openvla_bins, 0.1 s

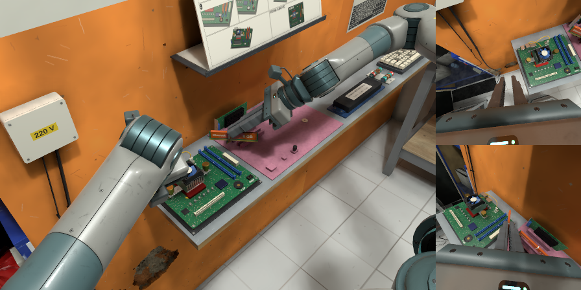R 42 -38 927, -74 44 51, 11 -66 74, 5. L -147 116 692, -22 44 87, 83 -38 40, 18. Base. Camera 1533, -2 -75 -66

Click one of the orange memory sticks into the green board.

123 131 124 128 138 138 1 128 128 127 128 128 128 37 128 128 128
